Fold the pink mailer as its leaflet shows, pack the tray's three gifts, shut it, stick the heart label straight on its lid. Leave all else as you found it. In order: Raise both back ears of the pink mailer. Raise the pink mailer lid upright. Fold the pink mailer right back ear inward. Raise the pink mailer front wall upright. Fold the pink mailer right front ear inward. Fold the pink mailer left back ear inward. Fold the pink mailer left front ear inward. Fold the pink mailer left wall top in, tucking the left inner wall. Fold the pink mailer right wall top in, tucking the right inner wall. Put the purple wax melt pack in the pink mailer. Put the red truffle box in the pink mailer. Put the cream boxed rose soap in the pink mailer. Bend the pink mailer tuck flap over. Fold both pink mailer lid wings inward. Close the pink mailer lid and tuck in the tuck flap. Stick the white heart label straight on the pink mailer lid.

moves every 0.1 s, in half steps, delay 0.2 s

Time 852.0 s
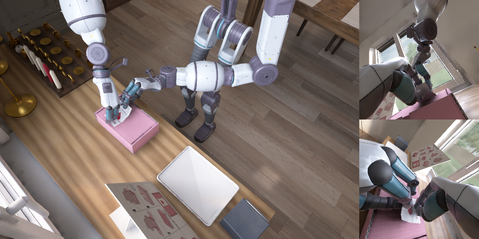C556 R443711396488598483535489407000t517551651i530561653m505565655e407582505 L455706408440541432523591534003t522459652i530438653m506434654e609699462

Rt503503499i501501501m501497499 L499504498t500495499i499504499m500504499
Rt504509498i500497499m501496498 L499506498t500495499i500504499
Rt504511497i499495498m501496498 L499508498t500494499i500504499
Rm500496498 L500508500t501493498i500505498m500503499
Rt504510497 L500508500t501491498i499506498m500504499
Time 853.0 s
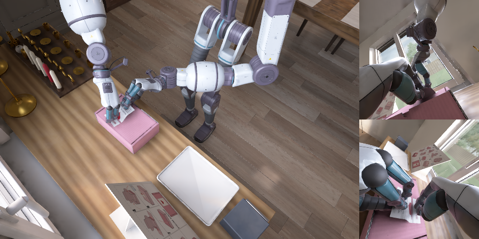C556 R443711396488598483535488407000t518552651i530561653m506564654e407582505 L455707409440541432523591534000t521458653i529442653m506438654e609699462

Rt503499500i501503501m500499499 Li500506497
Rt503503499i500500501m500498499
R501512504t504509497i500496499m500496498
R501506504t504512497i499495498
R499496503 L496504495
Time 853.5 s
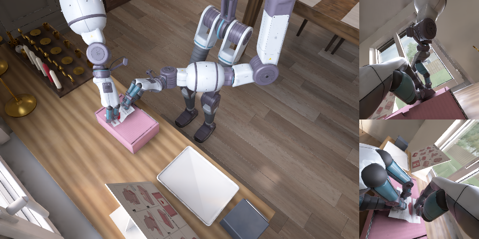C556 R443711396488598483535489407000t518550651i531561654m506564654e407582505 L456708409440541432523591534000t521458653i530443653m505439653e609699462

R494486502 Lt501487496i499504498m501502499
R492478501i499494497m501496498 Lt502487496i499502499
R492476503t505510497i499493497 Lt501490497i499500500m500501500
R495486504
R498496501t504508497i500494498m500497498
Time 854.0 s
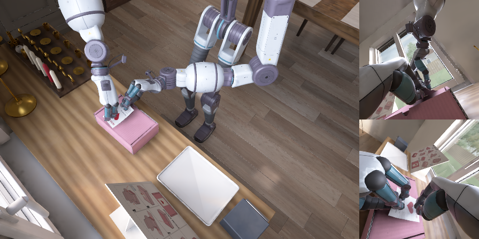C556 R442709397487598484535489407000t518553651i530562654m505563654e407579506 L455708408440541432523591534000t521458653i530444652m506439653e609699462

Rt503501500i500499500m500499500
Rt503498501i500501501m500500499
Rt502498500i500501500m500500499
R501502502m500499500
Rm500499500 L501504502
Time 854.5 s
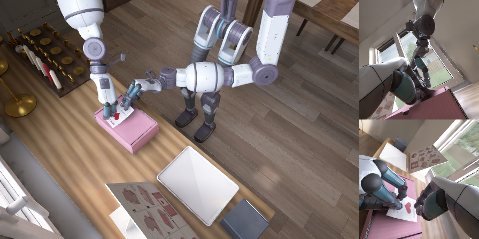C556 R441706397487598484536489407000t518551652i530563655m506564654e407577506 L455708408440541432523591534000t521458653i529443653m506439654e609699462

R501504504t502500500 L501506504
hold
hold
hold
R502502499 L502496499
